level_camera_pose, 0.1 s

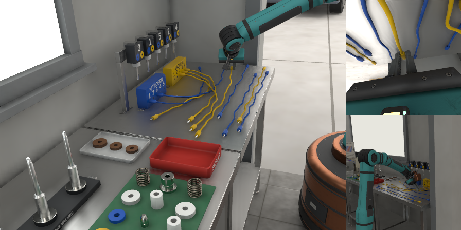R 248 494 1497, 12 77 63, -98 0 19, 13. Camera 1349, -2 44 90, 100 6 0
R562624624512577563402500519013

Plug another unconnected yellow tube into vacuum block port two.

R556622623499577564400500498000
